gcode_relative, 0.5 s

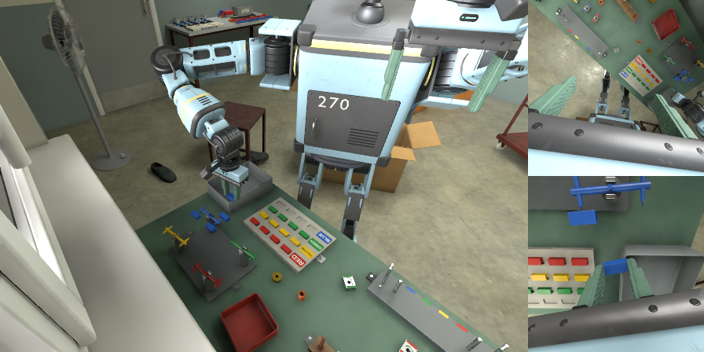R 305 -318 870, -1 -1 -100, -29 -96 1, 33. L 474 98 1338, -1 0 -100, 0 -100 0, 110. Base. Camera 921 -23 1509, -74 -22 -64, -29 96 1

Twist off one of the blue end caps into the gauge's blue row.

T1 G91 G1 X-65.1 Y101.7 Z-29.1 A-0.1 B-0.4 C-11.3 S0.0
